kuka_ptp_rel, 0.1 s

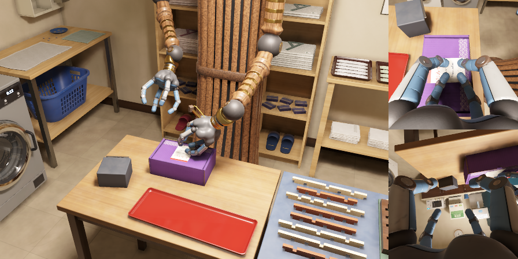R joints -39 -46 3 113 -52 -32 36, 376 -199 190, 79 4 -62, 47 60 64, 107, tips 0 -63 179, 63 0 179, 0 63 179, -63 0 179. L joints -45 -1 39 78 46 -75 42, 520 10 121, 3 -69 -72, -68 -55 49, 36, tips 0 28 179, 28 0 179, 0 -28 179, -28 0 178. Torso joints 725. Base. Camera 1697 537 1026, -78 -32 -54, -38 92 0

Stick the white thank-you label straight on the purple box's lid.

R: PTP_REL {A1 -0.05, A2 0.03, A3 0.04, A4 -0.02, A5 0.08, A6 -0.02, A7 -0.04}
R: GRIP(107.1)
L: PTP_REL {A1 -0.69, A2 0.67, A3 -1.22, A4 -0.68, A5 -0.40, A6 1.48, A7 1.33}
L: GRIP(36.6)
